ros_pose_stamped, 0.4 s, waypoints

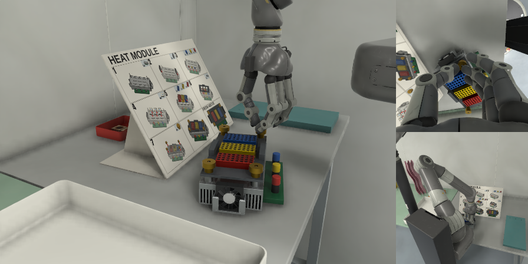R 378 85 112, 0 0 -100, -100 -2 0, 4, tips 0 -18 176, 30 18 178, 0 9 175, -30 17 178. Base. Camera -67 699 361, 69 -64 -35, -68 -73 0
pose: {position: {x: 0.3775, y: 0.0848, z: 0.1125}, orientation: {x: 0.715, y: -0.699, z: 0.000, w: 0.001}}
gripper: {position: 0.0035}
thumb: {thumb_x: 0.0000, thumb_y: -0.0180, thumb_z: 0.1755}
index: {index_x: 0.0303, index_y: 0.0175, index_z: 0.1778}
middle: {middle_x: 0.0000, middle_y: 0.0088, middle_z: 0.1749}
ring: {ring_x: -0.0303, ring_y: 0.0173, ring_z: 0.1780}
base: {forward: 0.0000, left: 0.0000, turn_left: 0.000}

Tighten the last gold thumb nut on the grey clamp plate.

pose: {position: {x: 0.3778, y: 0.0851, z: 0.1123}, orientation: {x: 0.950, y: -0.312, z: 0.000, w: 0.001}}
gripper: {position: 0.0141}
thumb: {thumb_x: 0.0000, thumb_y: -0.0192, thumb_z: 0.1755}
index: {index_x: 0.0303, index_y: 0.0172, index_z: 0.1785}
middle: {middle_x: 0.0000, middle_y: 0.0170, middle_z: 0.1781}
ring: {ring_x: -0.0303, ring_y: 0.0175, ring_z: 0.1785}
base: {forward: 0.0001, left: 0.0000, turn_left: 0.000}
